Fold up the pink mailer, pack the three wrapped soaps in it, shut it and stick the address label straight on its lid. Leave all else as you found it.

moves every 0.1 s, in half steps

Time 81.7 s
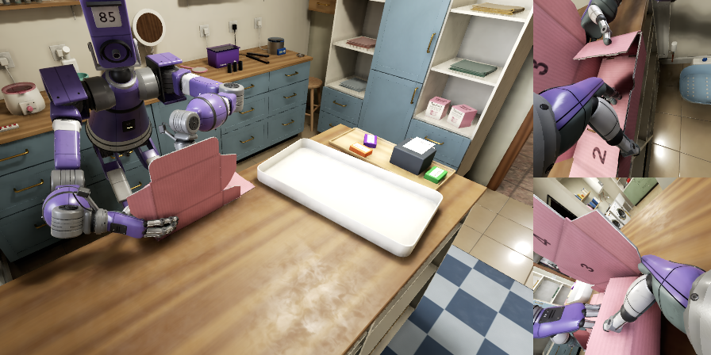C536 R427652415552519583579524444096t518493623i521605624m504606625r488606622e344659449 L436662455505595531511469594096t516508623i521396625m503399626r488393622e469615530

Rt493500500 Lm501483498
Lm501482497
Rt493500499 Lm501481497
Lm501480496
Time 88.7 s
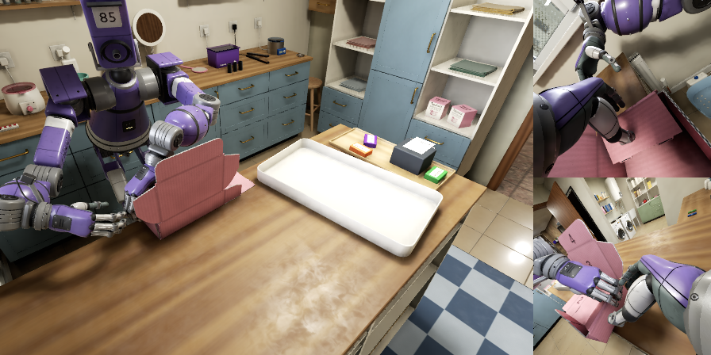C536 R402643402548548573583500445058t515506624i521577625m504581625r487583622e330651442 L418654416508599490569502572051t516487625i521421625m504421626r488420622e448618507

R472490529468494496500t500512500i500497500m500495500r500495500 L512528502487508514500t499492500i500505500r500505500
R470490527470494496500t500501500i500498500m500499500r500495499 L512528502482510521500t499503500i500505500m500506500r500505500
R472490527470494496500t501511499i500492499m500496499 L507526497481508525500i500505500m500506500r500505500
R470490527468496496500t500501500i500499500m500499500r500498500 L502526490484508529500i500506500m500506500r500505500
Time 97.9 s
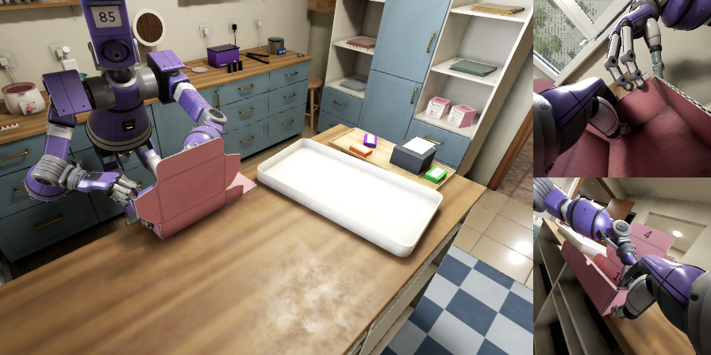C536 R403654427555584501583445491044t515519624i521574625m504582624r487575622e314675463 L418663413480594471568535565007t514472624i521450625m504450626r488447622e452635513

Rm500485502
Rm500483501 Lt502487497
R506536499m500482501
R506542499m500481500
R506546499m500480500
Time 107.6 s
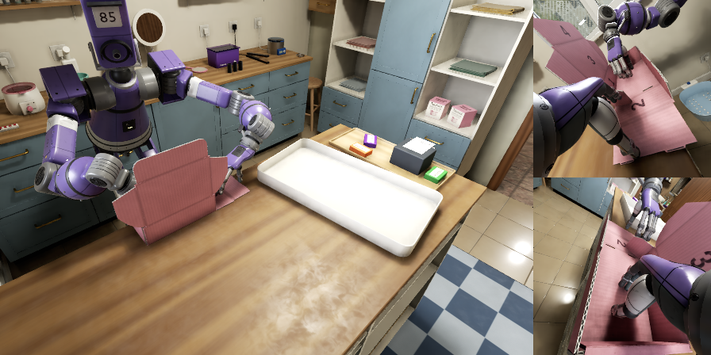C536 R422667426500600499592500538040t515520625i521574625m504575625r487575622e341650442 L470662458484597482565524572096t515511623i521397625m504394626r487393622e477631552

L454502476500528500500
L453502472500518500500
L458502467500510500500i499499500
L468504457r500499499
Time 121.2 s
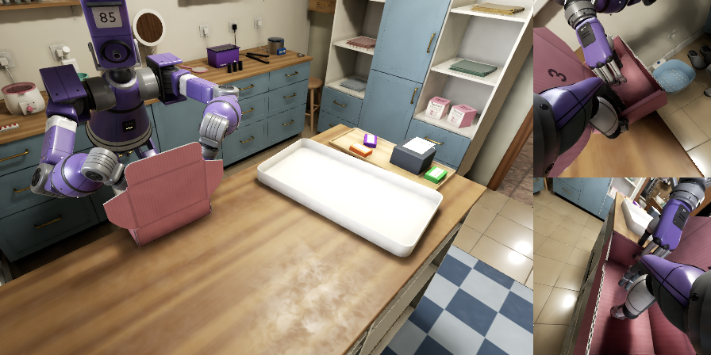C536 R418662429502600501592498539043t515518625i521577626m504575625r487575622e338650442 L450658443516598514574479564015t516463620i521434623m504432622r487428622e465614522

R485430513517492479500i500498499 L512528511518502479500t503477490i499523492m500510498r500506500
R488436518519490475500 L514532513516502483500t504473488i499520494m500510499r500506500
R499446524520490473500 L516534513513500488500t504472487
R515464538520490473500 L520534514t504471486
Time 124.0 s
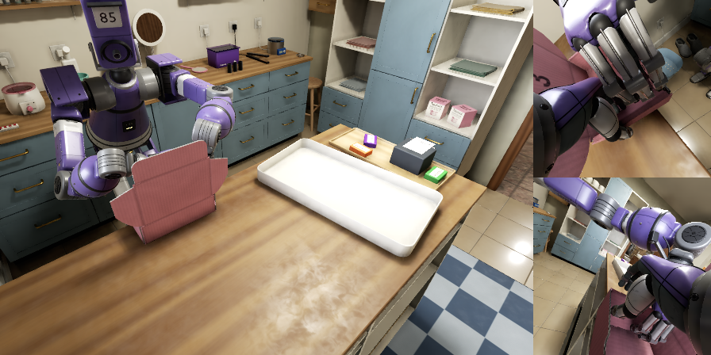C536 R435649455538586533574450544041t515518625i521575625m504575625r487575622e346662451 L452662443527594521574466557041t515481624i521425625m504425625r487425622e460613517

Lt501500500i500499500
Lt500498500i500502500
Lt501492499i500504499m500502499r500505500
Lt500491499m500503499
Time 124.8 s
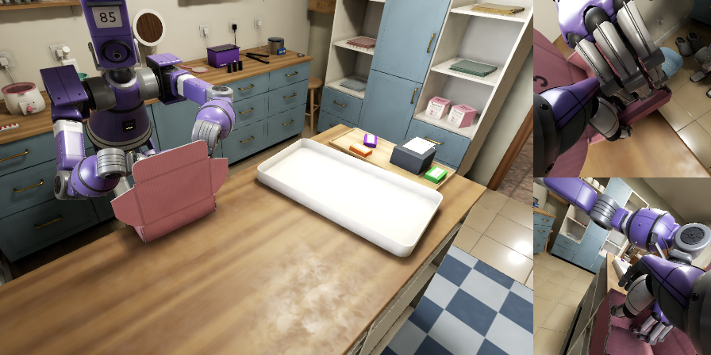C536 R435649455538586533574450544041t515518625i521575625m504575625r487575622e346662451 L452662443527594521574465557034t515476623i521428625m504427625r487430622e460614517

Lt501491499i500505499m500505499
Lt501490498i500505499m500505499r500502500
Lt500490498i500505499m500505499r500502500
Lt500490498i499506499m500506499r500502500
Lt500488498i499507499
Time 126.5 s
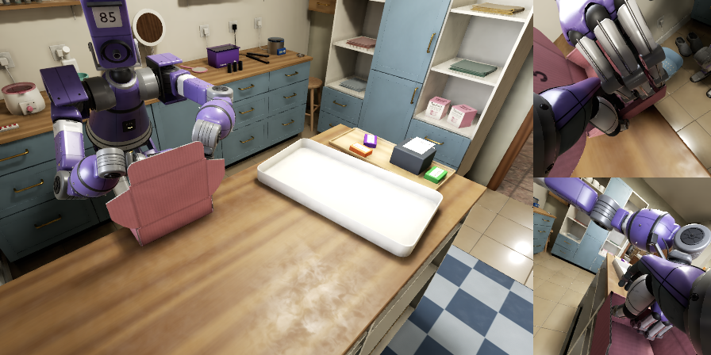C536 R434649455538586533574450545041t515519625i521575625m504575625r487575622e345662451 L452662443527594521574465557007t515461622i520439624m504439624r488440621e460614517

Lt502479491i500514495m500508497r500504499
Lt502480492i500514495m500508498r500504499
R500504498 Lt502479491i499514495m500509497
R502514490500504500500 Lt502481492i499512496m500508498
R505522485500508500500 Lt501485495i499509497m500506498
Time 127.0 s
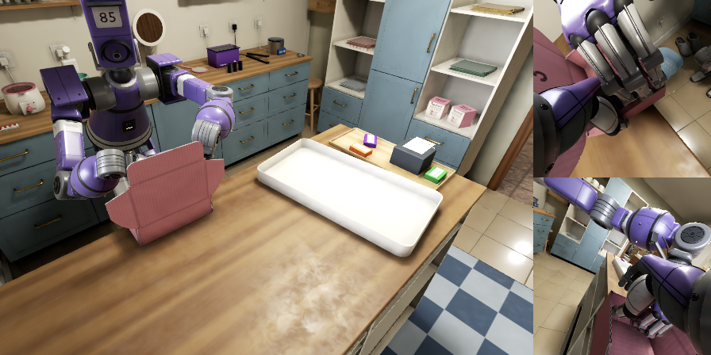C536 R434650454539586533575450544041t515519625i521575625m504575625r487575622e345662452 L451662443527594521574466557006t515462622i521441624m504440624r487442621e460614517

R502522490 L502504500t501489497i500507498m500504499r501502500
R501518496 Lt500492498i500506498
R498516498 Lt500494498i500505498m500503499r500501500
R498520498 Lt500494498i500505499r500502499
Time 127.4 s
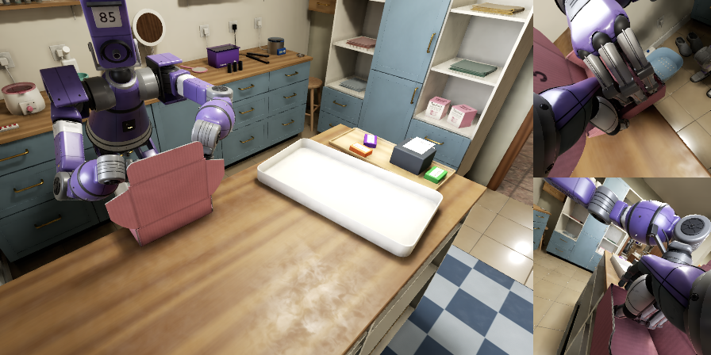C536 R434653453540586532575449542042t515519625i521575625m504577625r487575622e344664453 L451662443527594521574466557007t515463623i521440624m504440625r488442621e460614517

R500524500m500497500 L502504500t500495498i500504499m501502499
R500528500t500501500m500495501 L502504500t500496499
R502534500i500499500m499493501 Lt500495499m500503500r500501500
R502536500m499491501
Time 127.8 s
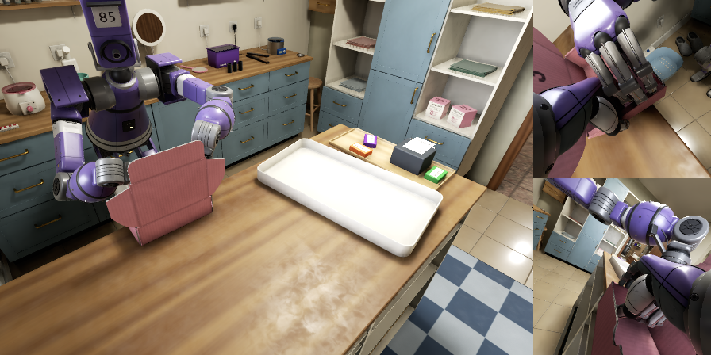C536 R434654452543585532574447542045t515519625i521577625m505581625r487575622e343665453 L451662443528594521574465557008t515464623i521441624m504441625r488442621e460614517

R502536500i499497500m499489501
Ri499496500m499488501
Ri499495500m499486500
Ri500494500m499484500
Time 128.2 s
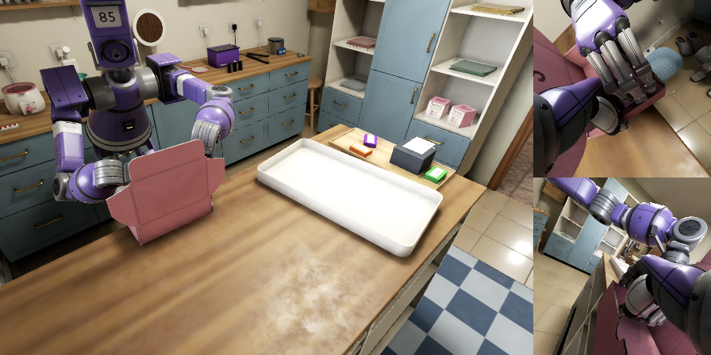C536 R434655452544584532573446542045t515519625i521577626m504582625r487575622e342666454 L451662443528594521574465558008t514464623i521440624m504441625r487442621e460614517

Ri500493500m499483500
R504524501m500481499 Lt501492497i500505498m501504498
R498496502i500493499m500481499 L502502500t502491497i500506498
R487468493497500514500t500504499i500493499m500495499r500496500
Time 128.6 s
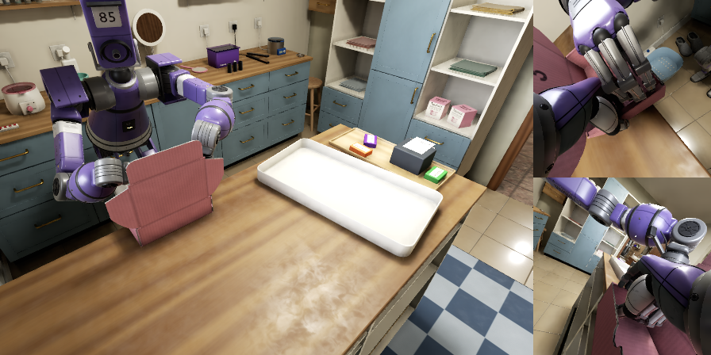C536 R433653452543585532574447542040t515519625i521572626m504577627r487575622e342665453 L451663443527594521574466557007t515463623i521441624m504441625r487442621e460614517

R466446469493498515500t500505500m500501498r500494500 Li499506498
R450440447489496516500t500505500m500511500 L500498502t500491498r500501500
R448456436484496519500t500499500i500501500m500498500
R454470434481496525500t500503499i500499500m500493500
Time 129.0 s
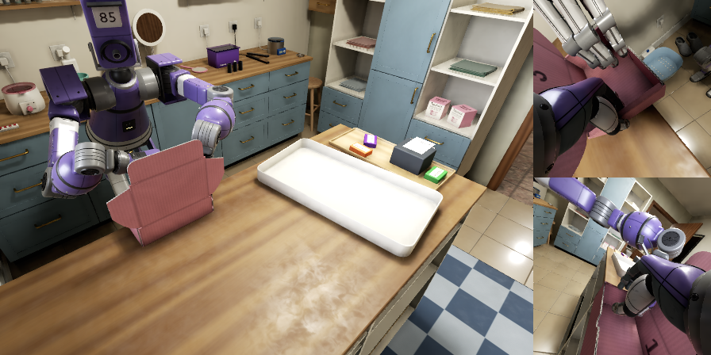C536 R424643442532591526578459547034t515524625i521568625m504577625r487569622e341654444 L452662444527594521574465557007t515463624i520441624m505441625r487443621e460614518

R462484437478494528500t500501500i500500501m500497500
R465496440476494528500t500502500m500496500
R468502445476494528500t500503500i500499500m500499500e497438475
R471502443476494528500t500500501i500501500m500497500e491430474
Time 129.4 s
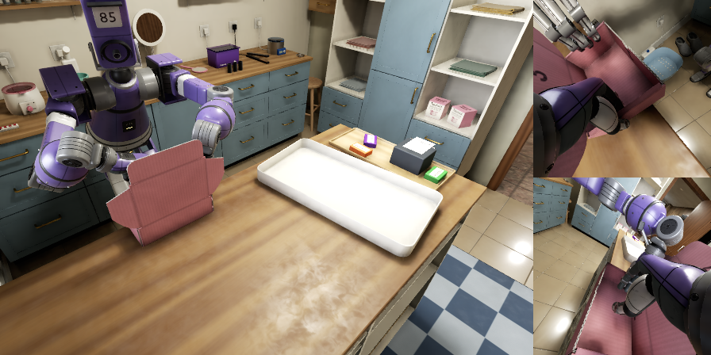C536 R415642429511599511582485555029t515526624i521568626m504570625r487569622e341640438 L452662444527594521574465557007t515463624i520441624m505441625r487442622e460614518

R469508441476494528500t500499500i500500499m500498500e488432477
R469524441476494528500t500499500e493450486
R468546438476494526500
R472564447482496519500t500505500i500497500m500496500r500496500
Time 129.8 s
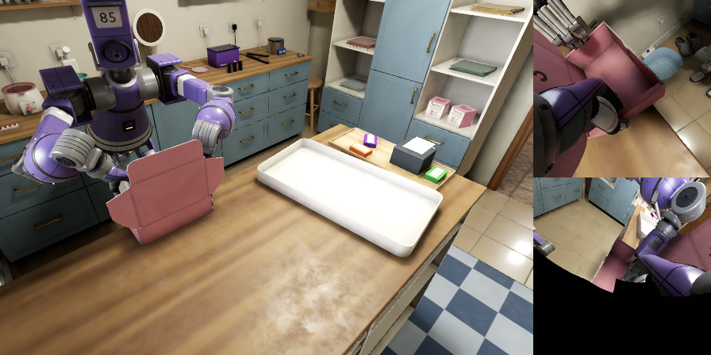C536 R408647415491599494580511559028t515525624i521568625m504569625r487569622e339629435 L452662444527594521574465557007t515463624i520441624m505441625r487442622e460614517

R484572470490498510500m500495500r500494500
R497562493t500505500i500497501m500495500
R502532500t500505500i500496500m500495500r500494500
Rt500504500i500495500m500495500r500494500
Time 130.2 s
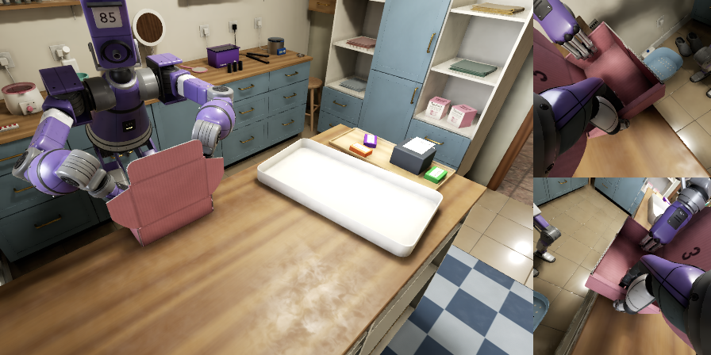C536 R405659411486598489579517559018t515531624i521564626m504563625r487563622e338633435 L451662444527594521574465557007t515463624i520441624m505441625r487442622e460614517

R500500500t500504500i500494500m500495500r500494500
Rt500505500i500495500m500494500r500499499
Ri500495500m500500499 L500502500
Ri500494500 L500500500
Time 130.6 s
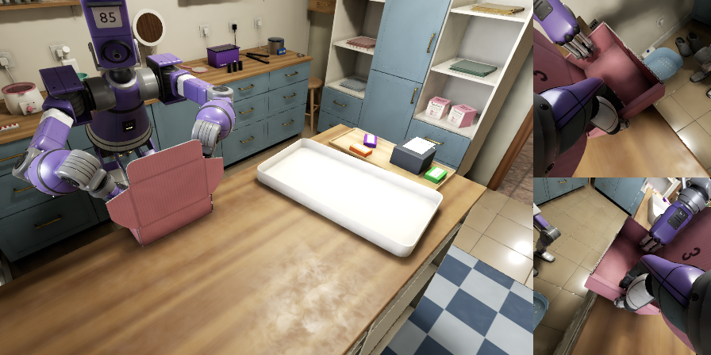C536 R405659411487599489579517559009t515535625i521558626m504559626r487560622e338633435 L451662444527594521574466557007t515463624i520441624m505441625r487442622e460614517

R500496500t500503499i500498499m500497499 L500498500
R500494500t501508497i500496498m501494499 L500494500
R500494500t501513495i500493496m501493498r500499500 L500494500
R500494500t501515495i500492497 L500494500
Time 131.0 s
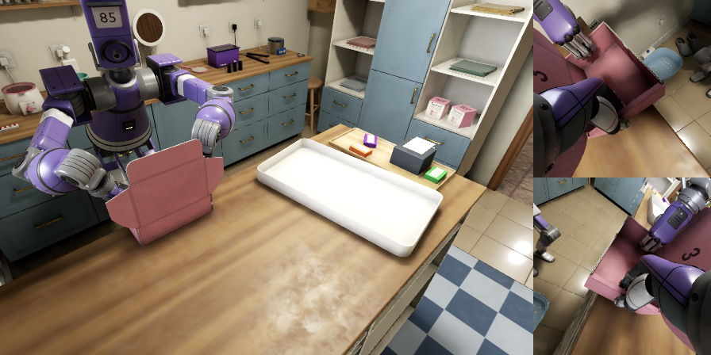C536 R405658411486599489579517559006t515536624i521557625m504558626r487560621e338633435 L451661443527594521574465557007t515463624i520441624m505441625r487442622e460613517

hold
R500498500r500499500
hold
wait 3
Le500492500
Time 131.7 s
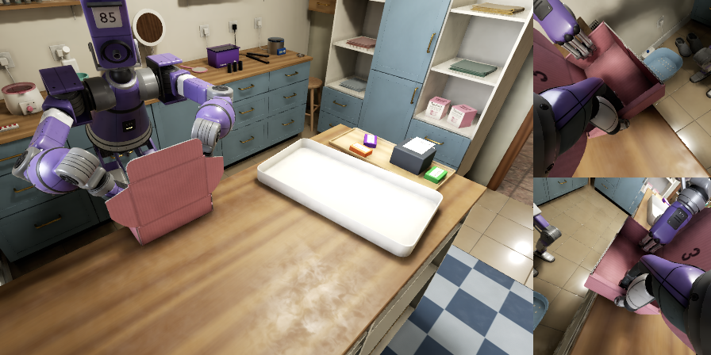C536 R405658411487599489579517559006t515537624i521557625m504558625r487559621e338633435 L451661443527594521574465557007t515463624i520441624m505441625r487442622e460613517

L500498502
hold
hold
Rt502513495m500494498r501498499
B503503500
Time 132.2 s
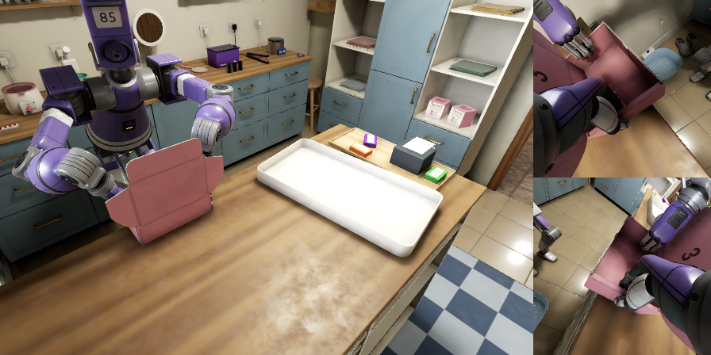C536 R405658411487599489579517559006t515537624i521557625m504558625r487559621e338633435 L451661444527594521574465557007t515463624i520441624m505441625r487442622e460612518

B509511500
R502500500 B516519499
Rr500499500 B520524499
B520524499
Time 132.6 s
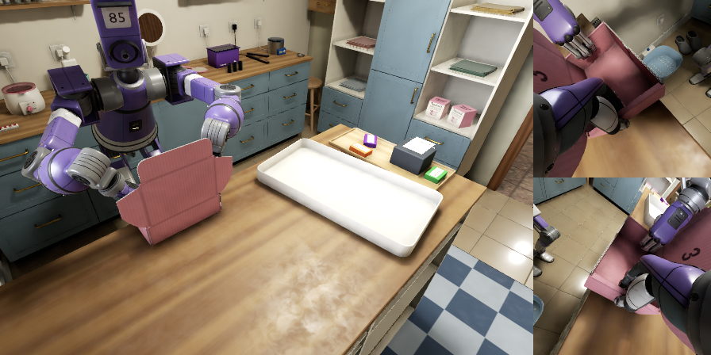C536 R414658411487599489579517559006t516537624i521557625m504558625r488559621e347633435 L460661443527594521574465557007t515463624i520441624m505441625r487442622e469612517

B516519499
R498498500 B508510499
B506503500
B515501500
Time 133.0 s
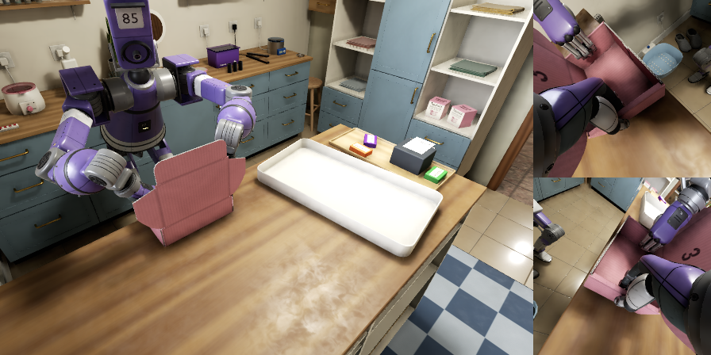C536 R421657411486599489579517559006t516537624i521557625m504558626r488559621e354633434 L467661443527594521575466557007t515463624i520441624m505441625r487442622e477612516

B530504500
B544508500
B553510500
B558510500
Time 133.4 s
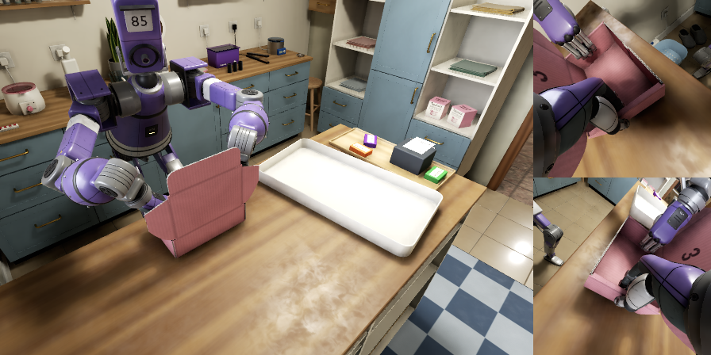C536 R434658399487599489579517559006t516537624i521557625m504558626r488559621e367633423 L480661431527594521574465557007t515463624i520441624m505441625r487442622e490612505

B558510500
B557510500
B549509500
B538507500
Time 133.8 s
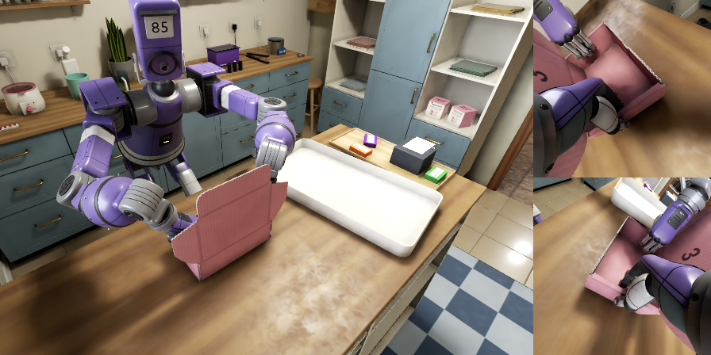C536 R453658382486599490579517559006t516537624i521557625m504558626r488559621e385633406 L499661414527594521575466557007t515463624i520441624m505441625r487442622e508612488

B524504500
L495496503 B510501500
hold
hold
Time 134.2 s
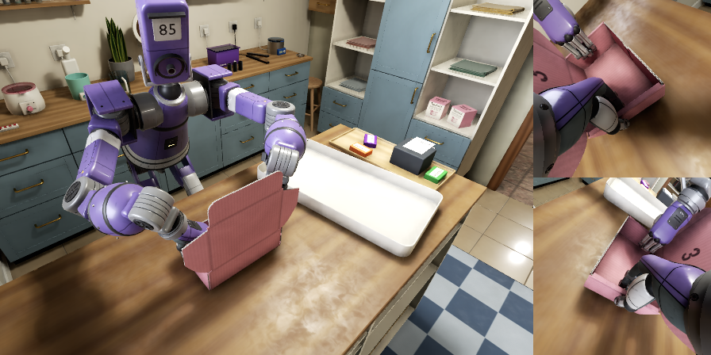C536 R457658377486599490579517559006t516537624i521557625m504558626r488559621e390633402 L503661410527594521575465557007t515463624i520441624m505441625r487442622e513612484

hold
hold
Rt502513496i499494498m500493497
hold
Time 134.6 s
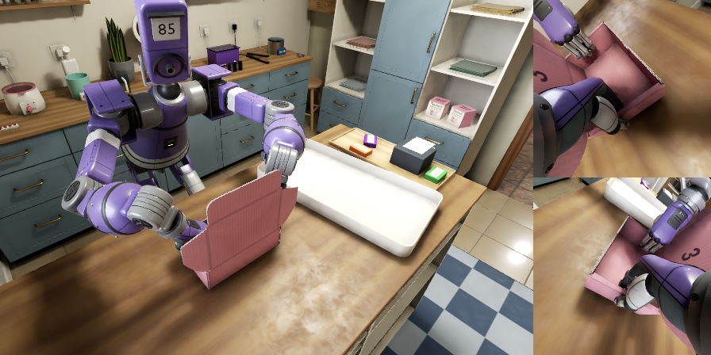C536 R457658378487599489579517559006t516536624i521557625m504558625r488559621e390633402 L503661410527594521575465557007t515463624i520441624m505441625r487442622e512612484

hold
R511502516 L511502516
R522502535500502500500 L524504531500502500500
R528502542 L531504539500502500500
